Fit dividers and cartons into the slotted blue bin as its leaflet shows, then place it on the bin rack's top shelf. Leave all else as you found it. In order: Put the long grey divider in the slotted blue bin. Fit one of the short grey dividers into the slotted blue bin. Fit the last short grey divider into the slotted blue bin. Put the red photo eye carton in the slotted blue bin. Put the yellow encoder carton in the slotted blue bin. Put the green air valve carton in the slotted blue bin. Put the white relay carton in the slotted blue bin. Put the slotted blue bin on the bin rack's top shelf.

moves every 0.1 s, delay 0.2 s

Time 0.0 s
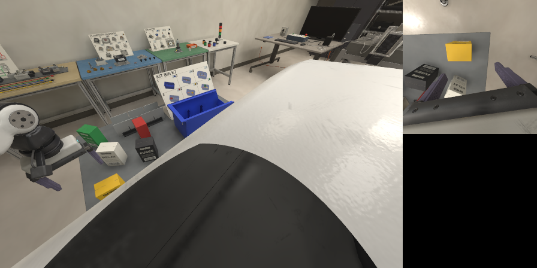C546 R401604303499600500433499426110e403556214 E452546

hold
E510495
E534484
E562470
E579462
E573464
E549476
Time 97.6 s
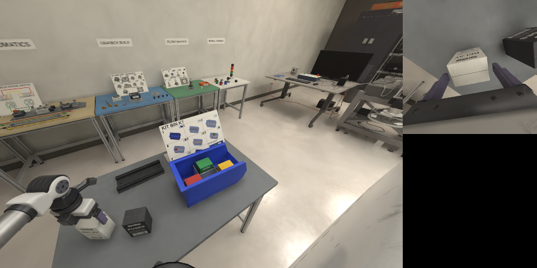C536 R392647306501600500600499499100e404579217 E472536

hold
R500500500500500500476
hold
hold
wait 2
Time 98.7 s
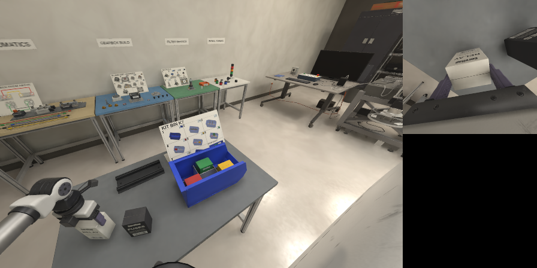C536 R392649305501600500600499499079e404581217 E472536

R505454504
R514450509500499500500
R523452515500498500500
R531457520500497500500
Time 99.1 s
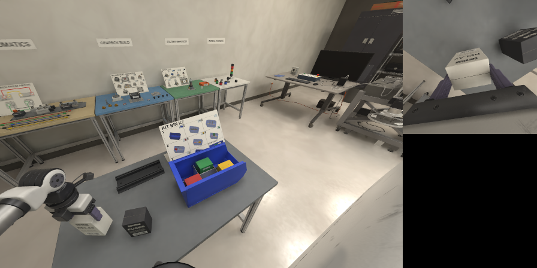C536 R393637306500600500600500499079e405574217 E472536

R536462523500496500500
R540468525500495500500
R543472526500495500500
R545478528500495500500
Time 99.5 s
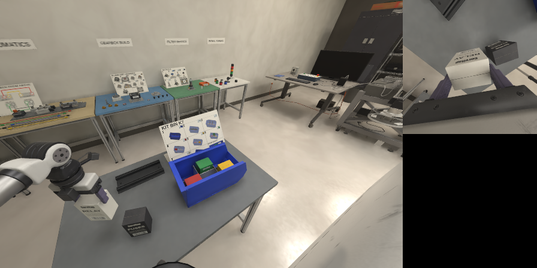C536 R405619313500600500600500503079e405564223 E472536

R547483529500495499500
R547486530500495499500
R547487530500495500500
R548488529500495500500e505489543
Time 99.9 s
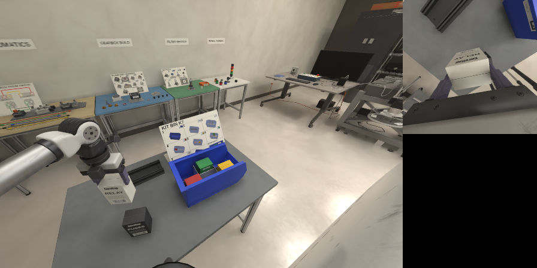C536 R423610324500600500599500510079e405556236 E472536

R548488529500495500500e502504547
R548489529500495499500e505504549
R548491530500495500500e510496548
R549494530500495500500e513498550
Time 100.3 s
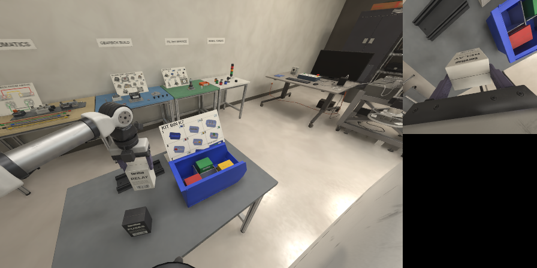C536 R442605336500600500598500517079e406552254 E472536

R549496530500495500500e514506552
R549498530500495499500e518504551
R548499530500495500500
R549499530501495500500
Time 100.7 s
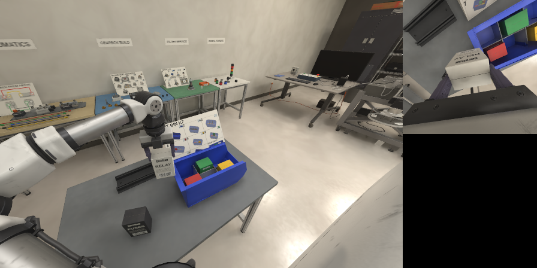C536 R461602348500600500597500524079e411552275 E472536

R549500530501495500500
R549500530500495500500
R549500530500495500500
R549499530501495500500e536508542
